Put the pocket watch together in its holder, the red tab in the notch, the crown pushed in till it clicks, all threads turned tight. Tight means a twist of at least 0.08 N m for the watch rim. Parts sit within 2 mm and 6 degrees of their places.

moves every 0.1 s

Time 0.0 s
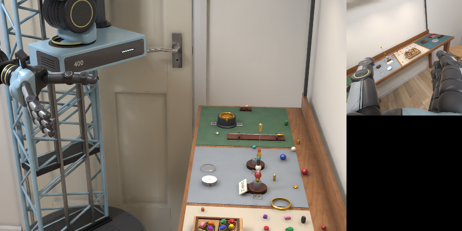C523 R430627565586520453449534421152t500408676i530590678m500590678r470590678e356503627

hold
R500502500
R500509500e500509500
R500517500e501517501
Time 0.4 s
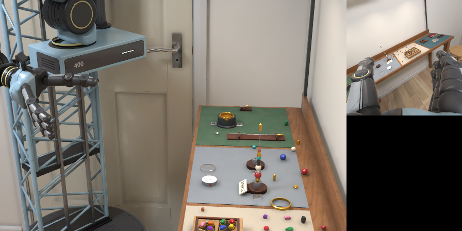C523 R429630564586520453449534421152t500408676i530590678m500590678r470590678e356505626

R500523500e500524500
R500527500e497527496
R500526500e497526496
R500523500e499522499
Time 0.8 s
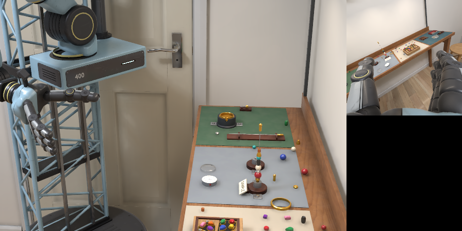C523 R429641564586520453449534421152t500408676i530590678m500590678r470590678e355516625

R501520501e501520501
R501520501e501520501
R500517500e502518503
R500511500e504512505
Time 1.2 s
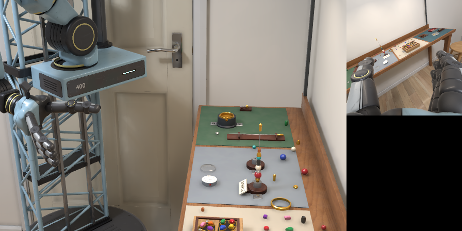C523 R430649565586520453449534421152t500408676i530590678m500590678r470590678e355524626

R500504500
hold
hold
hold
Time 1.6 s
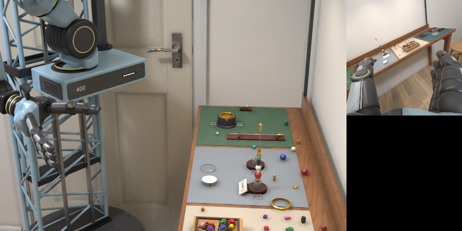C523 R430649565586520453449534421152t500408676i530590678m500590678r470590678e356525627

hold
Ri500502499r500502499
Ri500510495r500510495
Ri500520490r500520490
Ri500523487r500523487
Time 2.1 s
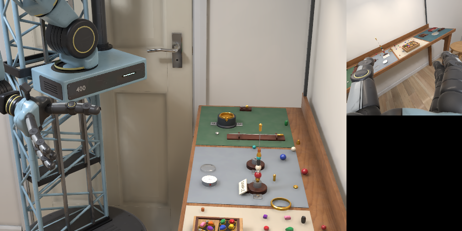C523 R430649565586520453449534421152t500408676i530605671m500590678r470605671e356525627

Ri500523484r500523484
Ri500515488r500515488
Ri500510492r500510492
hold
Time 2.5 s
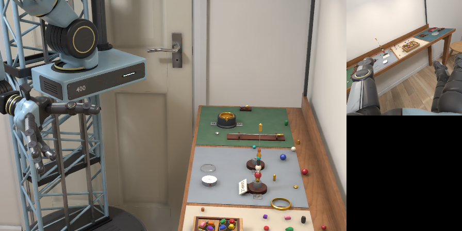C523 R430649564586520453449534421152t500407676i530624657m500590678r470624657e356525627

hold
R504500499502499502500t500503500m500497500
R509500498505498503500t500507500m500494500
R515499497508496505500t500509500m500491500
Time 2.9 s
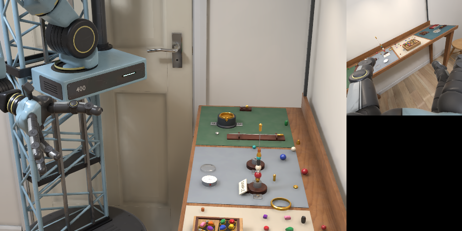C523 R432649564586524456449536422149t500413676i530625656m500585679r470625656e359523627

R517499496510495507500t500510500m500490500
R521499494513493509500t500510499m500490499
R525500494515491510500t500508499m500490499
R530501493517490511500t500507500m500490500
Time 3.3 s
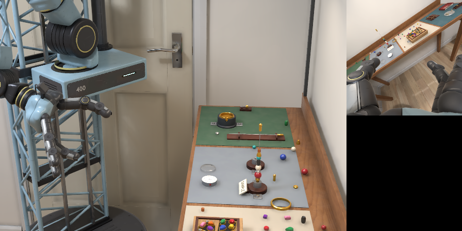C523 R441650562586542472453545424124t500424676i530625656m500571678r470625656e371517629

R533502494518490512500t500506500m500490500
R536502494517490511500t500507500m500489500
R538503495516490510500t500508500m500489500
R540504496514491509500t500508499m500489500
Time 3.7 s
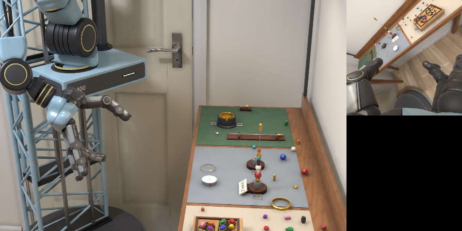C523 R456651560581559497456557430103t500432676i530625656m500558678r470625656e386514625

R543505497512492508500t500508499m500489500
R545507501508494505500t500508500m500489499
R545509504503496503500t500509500m500489493
R545509507499497502500t500509500m500489488
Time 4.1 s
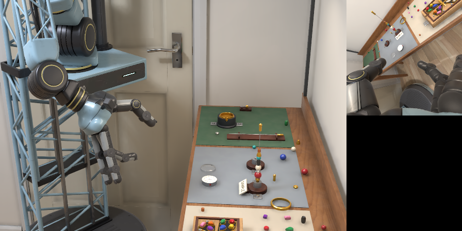C523 R475655561576564510458560432079t500441676i530625656m500543674r470625656e397517618

R544509509498498503500t500510500m500490485
R544510510498499505500t500509499m500496492
R543511512497499508500t500510494m500496494
R540511514497499514500t500511489m500497497e529495506
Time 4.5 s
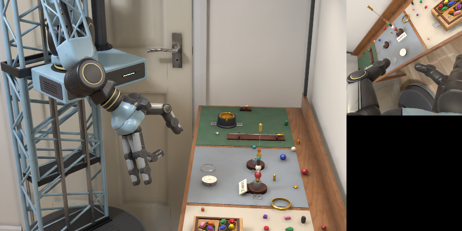C523 R493660565569571509454554429058t500453673i530625656m500535661r470625656e407518616

R536511514496499518500t500511486m500497498e532493511
R530509512496499518500t500508489e535493512
R524508510497499516500t500502494e536494513
R520507508497499514500t500501497e537496513
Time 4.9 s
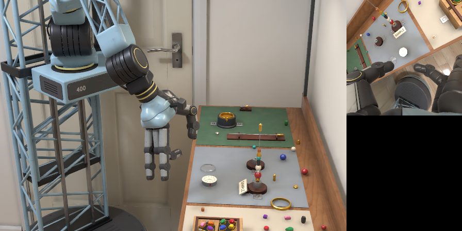C523 R504664569550586507444538426047t500463659i530625656m500533660r470625656e421515620

R519508508497499513500t500501498e538497513
R518508509497499514500t500502500e538498513
R517508508498499514500t500500503i500498502m500496499r500498502e538500513
R516508508498499514500t500499501i500499500m500499500r500499500e539502513
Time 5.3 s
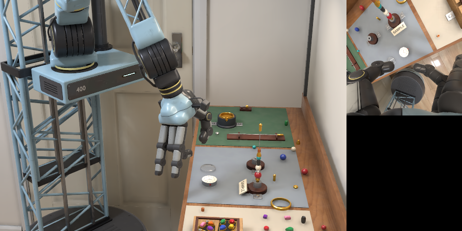C523 R511668572533594505439525424044t500464659i530624657m500531660r470624657e436515625

R516511509498499514500t500500499i500499500m500499500r500499500e540505512
R516514509497500515500t500502498i500501499m500502500r500501499e541508510
R516517508497500516500e542511508
R515518508497499515500
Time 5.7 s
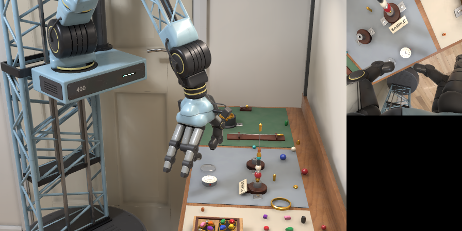C523 R517674575512599501436509423044t500465658i530625656m500532660r470625656e453518628

R513520507498499513500
R509519506499500509500
R505518504499500506500
R502511501
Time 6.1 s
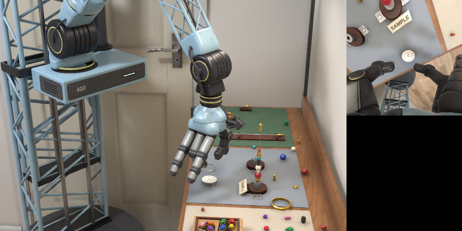C523 R520681577500600500436500423044t500465658i530625657m500533660r470625657e467524630

R501504501
hold
hold
hold
R499503498
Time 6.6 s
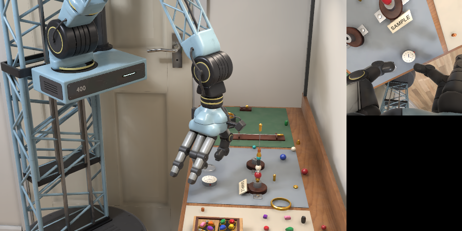C523 R521682578500600500436500423044t500465658i530625657m500533660r470625657e468525630

R497507495
R496514492
R496519491
R497519494
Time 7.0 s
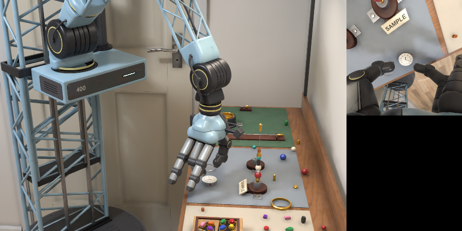C523 R519687575500600500436500423044t500465658i530625657m500533660r470625657e469528627

R499516497
R500511499500500500500
R500508500
hold
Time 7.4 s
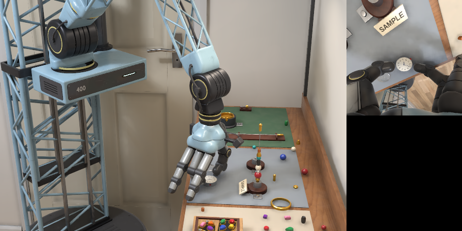C523 R519692574500600500436500423044t500465658i530625657m500533660r470625657e471531624

hold
hold
R500500500
Rt500503500m500499500
Rt500506500m500495500
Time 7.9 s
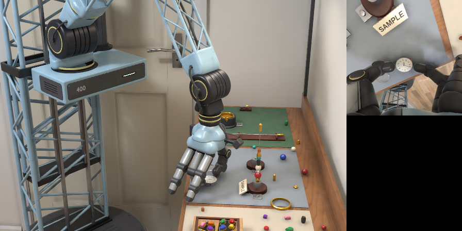C523 R519693574500600500436500423042t500467658i530625657m500532660r470625657e472531624

Rt500506500
Rt500505500m500495500
Rm500495500
Rt500499500i500499501m500498500r500499501
Rt500501499i500494505m500496498r500494505
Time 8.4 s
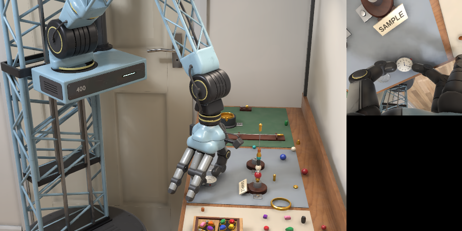C523 R519693574500600500436500423034t500470658i530625657m500528660r470625657e471531624

Ri500493506m500496498r500493506
Rt500503498i500492506m500495498r500492506
Ri500492506r500492506
Rt500503499i500492506r500492506
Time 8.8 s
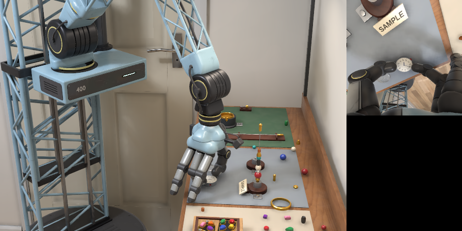C523 R519693574500600500436500423034t500470658i530616664m500527660r470616664e471531624

Ri500492505r500492505
Ri500492505r500492505
R500499500i500492505r500492505
R499494500i500492504r500492504
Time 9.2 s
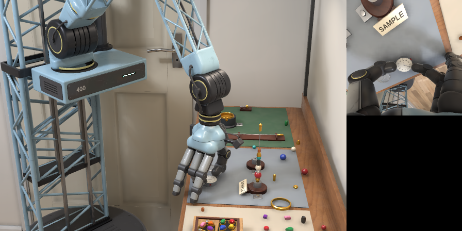C523 R519693574500600500436500423034t500470658i530606670m500527660r470606671e471531624

R498488503
R495480514500496500500
R490476527500492500500
R485474541500487500500e478471524
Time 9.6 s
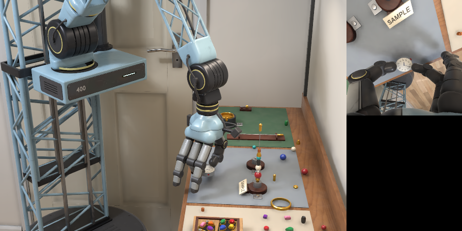C523 R517685580500600500441500420034t500470658i530600673m500527660r470600673e467525630

R483476550500482501500e476471527
R484480555500479501500
R487483558501477500500
R490485559501476500500
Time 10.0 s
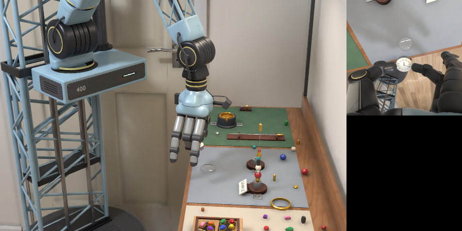C523 R511677602500600499466499406034t500470658i530600673m500527660r470600673e458513642

R494486558501476501500
R500488559501476501500
R506490559501475501500
R511491558501475500500
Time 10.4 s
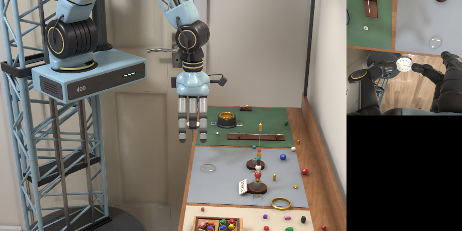C523 R510672627500600499502499400034t500470658i530600673m500527660r470600673e453506654

R516493558501475500500
R520495556501475500500
R525496554501476501500
R530498553501477500500
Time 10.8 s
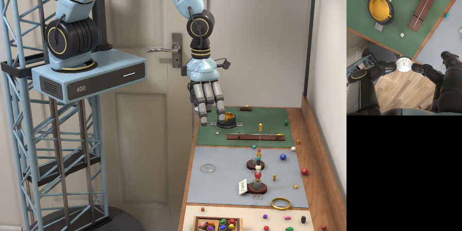C523 R518669650499600499538499407034t500470658i530600673m500527660r470600673e455505662

R533501551501478500500e520508504
R532506547501480500500
R531510540501483500500
R522513528501489500500
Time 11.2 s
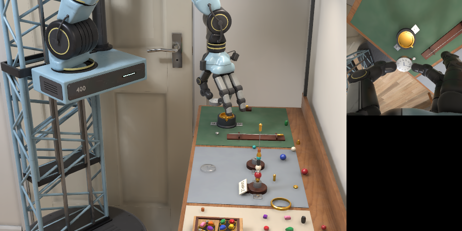C523 R532671670499600499563500422034t500470658i530600673m500527660r470600673e465509664

R513513516501495499500
R505508506
R501503501
hold
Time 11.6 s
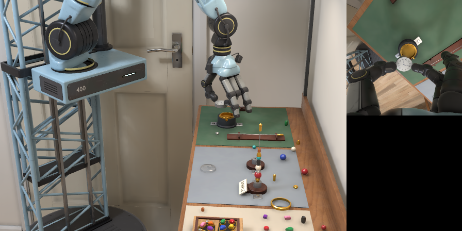C523 R536675674500600500567500425034t500470658i530600673m500527660r470600673e470512664

R499500499500500500500
hold
hold
hold
R503501500499501499500
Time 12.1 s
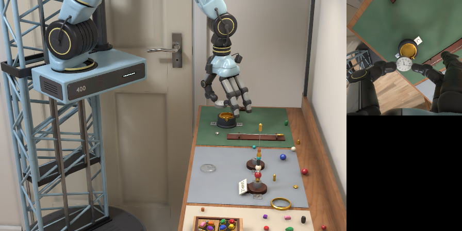C523 R536675674500600500567500425034t500470658i530600673m500527660r470600673e470512664

R507503501499502499500
R510508502498503498500
R512513501498504497500
R509515502
